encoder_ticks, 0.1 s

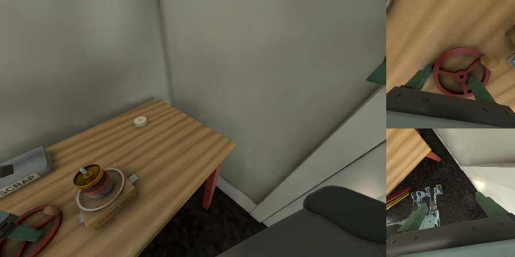R joints 56 131 11 112 -40 104 -156, 299 -399 344, 0 0 -100, 0 -100 0, 110. L joints 132 72 -102 122 -90 85 16, 432 346 14, 0 0 -100, -55 -83 0, 85. Torso joints 303. Base. Camera 223 -29 410, 69 -26 -68, -35 -93 0
2684,3533,2175,3317,1597,3236,275,110,3545,2867,887,3433,1023,3014,2230,85,303,0,0,2048

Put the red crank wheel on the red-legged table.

2683,3534,2175,3317,1597,3236,275,110,3544,2867,887,3432,1023,3013,2229,91,303,0,0,2048
